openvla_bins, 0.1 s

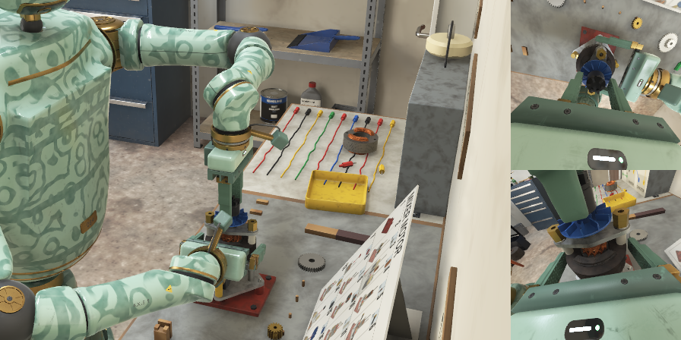R -47 140 1278, 25 -16 95, 96 15 -23, 110. L -44 61 1239, -2 89 46, -30 43 -85, 46. Base. Camera 823, 2 -89 -46

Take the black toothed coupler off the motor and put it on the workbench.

128 128 128 128 128 128 172 128 128 128 128 128 129 28 128 128 128
